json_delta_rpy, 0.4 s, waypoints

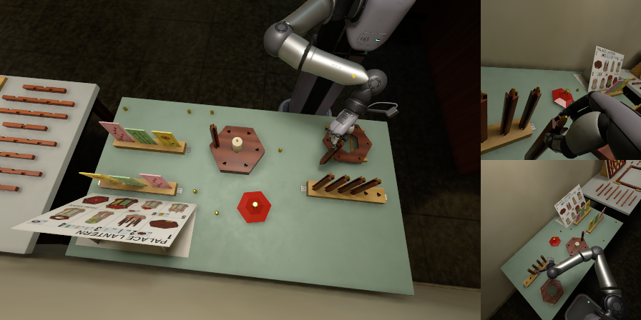R 533 -109 226, 31 23 -92, 60 -80 0, 9, tips 13 24 104, 13 54 105, 6 38 53, -8 35 47. Base. Camera 865 -401 865, -36 -3 -93, -11 99 1

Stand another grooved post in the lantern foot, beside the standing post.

{"arm": {"position": {"x": -47.8, "y": -159.8, "z": 6.0}, "rotation": {"roll": 0.1, "pitch": 0.1, "yaw": -15.3}, "grip": 0.00, "thumb": {"thumb_x": 0.7, "thumb_y": 10.2, "thumb_z": -2.6}, "index": {"index_x": 1.3, "index_y": -10.8, "index_z": -3.1}, "middle": {"middle_x": 0.0, "middle_y": 0.0, "middle_z": -0.1}, "ring": {"ring_x": 0.0, "ring_y": 0.0, "ring_z": -0.1}}}
